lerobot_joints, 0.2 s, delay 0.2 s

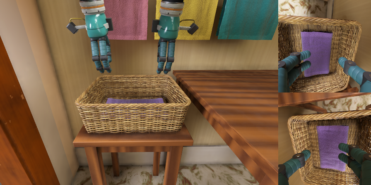R joints 113 47 -83 82 -97 72 61, 632 -75 866, 27 6 -96, -96 -1 -28, 56, tips 0 -37 145, 12 36 147, -12 36 147. L joints 102 50 -67 86 -104 81 59, 629 110 870, 27 -7 -96, 96 1 27, 56, tips 0 37 146, 12 -36 146, -12 -36 147. Torso joints 396. Base. Head 0 24. Camera 189 0 956, 91 0 -41, 0 -100 0
{"right_j1.pos": 112.9, "right_j2.pos": 46.9, "right_j3.pos": -82.7, "right_j4.pos": 82.3, "right_j5.pos": -96.5, "right_j6.pos": 72.4, "right_j7.pos": 61.0, "right_grip.pos": 44, "right_thumb_x.pos": 0.0, "right_thumb_y.pos": -37.4, "right_thumb_z.pos": 145.2, "right_index_x.pos": 11.5, "right_index_y.pos": 35.7, "right_index_z.pos": 146.6, "right_middle_x.pos": -11.5, "right_middle_y.pos": 35.9, "right_middle_z.pos": 146.7, "left_j1.pos": 102.4, "left_j2.pos": 50.3, "left_j3.pos": -66.9, "left_j4.pos": 85.8, "left_j5.pos": -104.0, "left_j6.pos": 80.7, "left_j7.pos": 58.5, "left_grip.pos": 44, "left_thumb_x.pos": 0.0, "left_thumb_y.pos": 36.8, "left_thumb_z.pos": 145.7, "left_index_x.pos": 11.5, "left_index_y.pos": -35.9, "left_index_z.pos": 146.3, "left_middle_x.pos": -11.5, "left_middle_y.pos": -35.8, "left_middle_z.pos": 146.7, "t1.pos": 396.0, "forward.pos": 0.0, "left.pos": 0.0, "turn_left.pos": 0.0, "pan.pos": 0.1, "tilt.pos": 24.0}

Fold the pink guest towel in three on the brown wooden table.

{"right_j1.pos": 113.8, "right_j2.pos": 47.0, "right_j3.pos": -83.3, "right_j4.pos": 81.9, "right_j5.pos": -95.6, "right_j6.pos": 72.3, "right_j7.pos": 60.7, "right_grip.pos": 45, "right_thumb_x.pos": 0.0, "right_thumb_y.pos": -37.5, "right_thumb_z.pos": 145.2, "right_index_x.pos": 11.5, "right_index_y.pos": 35.6, "right_index_z.pos": 146.7, "right_middle_x.pos": -11.5, "right_middle_y.pos": 36.6, "right_middle_z.pos": 146.5, "left_j1.pos": 102.8, "left_j2.pos": 50.4, "left_j3.pos": -66.7, "left_j4.pos": 85.4, "left_j5.pos": -103.5, "left_j6.pos": 81.2, "left_j7.pos": 58.1, "left_grip.pos": 44, "left_thumb_x.pos": 0.0, "left_thumb_y.pos": 37.2, "left_thumb_z.pos": 145.6, "left_index_x.pos": 11.5, "left_index_y.pos": -36.2, "left_index_z.pos": 146.4, "left_middle_x.pos": -11.5, "left_middle_y.pos": -35.9, "left_middle_z.pos": 146.7, "t1.pos": 396.5, "forward.pos": 0.1, "left.pos": -0.1, "turn_left.pos": 0.0, "pan.pos": 0.1, "tilt.pos": 24.0}
